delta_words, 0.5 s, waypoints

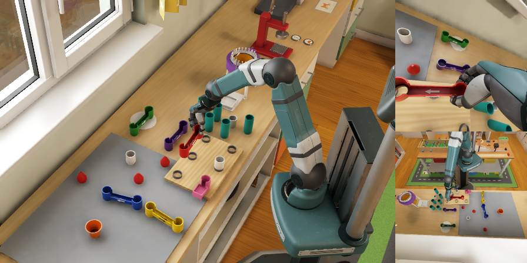R 71 1433 1484, 7 96 -28, -48 28 83, 31, tips 15 22 124, 22 68 125, 4 69 125. Base. Camera 1573, 3 70 72, 100 -5 0

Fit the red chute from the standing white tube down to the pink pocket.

R right 72 up 4 near 83 tipnear 1 cw 1 tipright 1 close 15t501519496i499487496m500493498 B500500500
